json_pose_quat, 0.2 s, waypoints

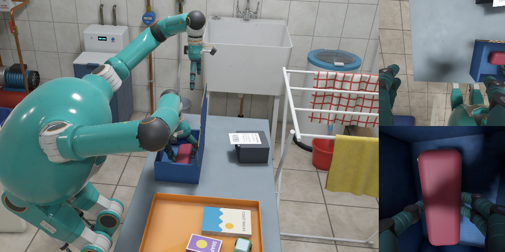R 452 -9 42, 21 0 -98, -98 0 -21, 48, tips 0 -32 145, 12 33 146, -12 33 146. L 457 257 235, 0 0 -100, 0 -100 0, 126, tips 0 75 145, 12 -74 147, -12 -74 147. Base. Camera 597 -1229 902, -9 85 -51, 99 11 2
{"right": {"position": [0.452, -0.009, 0.042], "rotation": [0.074, -0.702, 0.705, -0.075], "gripper": 0.048, "thumb": [0.000, -0.032, 0.145], "index": [0.012, 0.033, 0.146], "middle": [-0.012, 0.033, 0.146]}, "left": {"position": [0.457, 0.257, 0.235], "rotation": [0.000, 1.000, 0.000, 0.000], "gripper": 0.126, "thumb": [0.000, 0.075, 0.145], "index": [0.012, -0.074, 0.147], "middle": [-0.012, -0.074, 0.147]}, "base": [0.000, 0.000, 0.000]}

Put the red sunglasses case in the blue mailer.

{"right": {"position": [0.455, -0.008, 0.029], "rotation": [0.076, -0.702, 0.705, -0.074], "gripper": 0.033, "thumb": [0.000, 0.002, 0.132], "index": [0.012, 0.004, 0.137], "middle": [-0.012, 0.004, 0.137]}}
